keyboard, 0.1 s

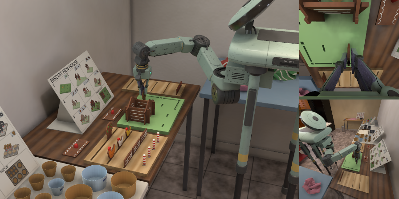R -26 833 1765, 5 98 17, -95 0 30, 10. Base. Camera 926, 0 45 89, 100 -1 0

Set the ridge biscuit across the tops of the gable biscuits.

-
